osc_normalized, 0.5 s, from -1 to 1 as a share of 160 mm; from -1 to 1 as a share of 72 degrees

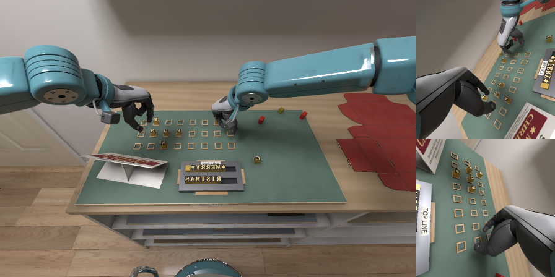R 533 -63 85, -2 -23 -97, 75 64 -17, 19, tips 15 23 125, 16 71 126, 6 43 74. L 477 171 166, 0 0 -100, -89 45 0, 11, tips 15 -29 124, 16 -65 126, 6 -43 74. Base. Head 0 52. Camera 143 0 520, 62 0 -78, 0 -100 0

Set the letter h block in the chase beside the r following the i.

[0.543, -0.077, -0.011, 0.042, -0.121, 0.432, 0.61, 0.000, 0.000, 0.000, 0.000, 0.000, 0.000, 0.000, 0.000, 0.000, -0.001, 0.003, 0.000, 0.000, 0.000, 0.000, 0.77, 0.000, 0.000, 0.000, 0.000, 0.000, 0.000, 0.000, 0.000, 0.000, 0.000, 0.000, 0.000, 0.000, 0.000]
